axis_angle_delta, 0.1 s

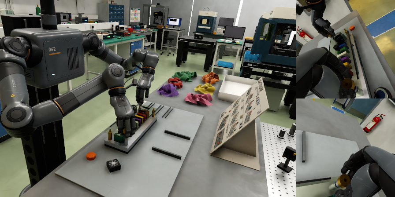R 539 -106 108, -1 3 -100, 79 -61 -3, 35, tips 17 21 124, 26 72 125, 6 72 125, -13 40 66. L 455 164 116, -2 -1 -100, -29 96 -1, 18, tips 17 -25 123, 25 -60 125, 6 -59 125, -13 -42 57. Base. Camera 888 -692 545, -38 83 -40, 89 44 7

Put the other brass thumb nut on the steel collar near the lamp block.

right position: 0.0 0.0 0.0; rotation: 0.48 -0.45 0.75 0.1; gripper: 3.6; thumb: -0.1 0.0 0.0; index: 0.0 0.0 0.0; middle: 0.0 0.0 0.0; ring: 0.0 0.0 0.0
left position: 0.0 0.0 -0.1; gripper: 0.3; thumb: 0.2 -2.4 -0.8; index: -0.1 1.4 -0.5; middle: 0.0 1.1 -0.5; ring: 0.0 -0.1 0.0
base: 0.0 0.0 0.0
